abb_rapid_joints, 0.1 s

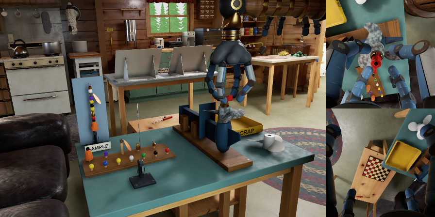R joints 14 89 -79 83 88 -101 -21, 717 53 423, 0 0 -100, 0 100 0, 195, tips 0 -110 179, 109 0 179, 0 109 179, -109 0 179. L joints -45 75 103 137 -71 -92 -40, 436 381 229, 0 0 -100, -61 -79 0, 57, tips 0 37 179, 40 0 179, 0 -40 179, -39 0 179. Torso joints 415. Camera -388 605 439, 96 0 -29, -2 -100 -3
T_ROB_R: MoveAbsJ [13.9,89.2,-79.1,82.8,87.6,-100.7,-21.4], vmax, fine, tool0;
T_ROB_R: g_MoveTo 195.4;
T_ROB_R: Set_thumb [0.0,-109.6,178.9];
T_ROB_R: Set_index [109.4,0.0,179.0];
T_ROB_R: Set_middle [0.0,109.4,179.0];
T_ROB_R: Set_ring [-109.4,0.0,179.0];
T_ROB_L: MoveAbsJ [-44.8,75.4,102.6,136.6,-70.8,-92.2,-40.5], vmax, fine, tool0;
T_ROB_L: g_MoveTo 57.2;
T_ROB_L: Set_thumb [0.0,37.2,178.9];
T_ROB_L: Set_index [39.8,-0.4,178.5];
T_ROB_L: Set_middle [0.1,-39.6,179.0];
T_ROB_L: Set_ring [-38.5,0.4,178.9];
Set_torso [415.3];

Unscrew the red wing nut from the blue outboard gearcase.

T_ROB_L: MoveAbsJ [-44.3,75.1,102.6,136.0,-70.4,-92.1,-42.8], vmax, fine, tool0;
T_ROB_L: g_MoveTo 37.1;
T_ROB_L: Set_thumb [0.0,25.8,178.9];
T_ROB_L: Set_index [28.9,-0.4,178.5];
T_ROB_L: Set_middle [0.1,-27.8,179.0];
T_ROB_L: Set_ring [-26.7,0.3,178.9];
